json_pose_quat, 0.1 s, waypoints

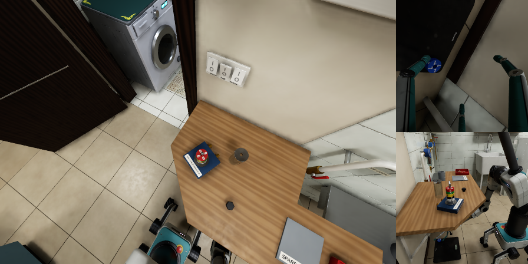R 768 -256 137, 81 11 -58, 59 -4 81, 175, tips 0 -96 200, 83 48 199, -83 48 200. Base. Camera 482 22 1460, 31 18 -93, 48 -88 -1
{"arm": {"position": [0.768, -0.256, 0.137], "rotation": [0.281, 0.624, 0.634, 0.360], "gripper": 0.175, "thumb": [0.000, -0.096, 0.200], "index": [0.083, 0.048, 0.199], "middle": [-0.083, 0.048, 0.200]}, "base": [0.000, 0.000, 0.000]}

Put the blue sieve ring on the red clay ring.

{"arm": {"position": [0.783, -0.265, 0.133], "rotation": [0.327, 0.622, 0.612, 0.363], "middle": [-0.083, 0.048, 0.199]}}
